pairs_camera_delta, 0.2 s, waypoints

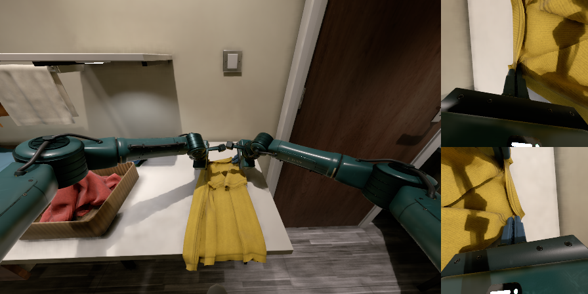R 65 62 667, -35 34 87, -7 -94 34, 3. L -66 65 666, 9 35 93, -6 94 -34, 3. Base. Head -1 31. Camera 429, 0 -85 -52

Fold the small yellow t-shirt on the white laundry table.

R: position x=+0 y=+1 z=+0 rotation rx=+0.5 ry=+0.0 rz=+0.0 grip=-2 | L: position x=+0 y=+3 z=+3 rotation rx=+0.6 ry=+0.0 rz=+0.0 grip=-2 | base forward=+0 left=+0 turn_left=+0.0
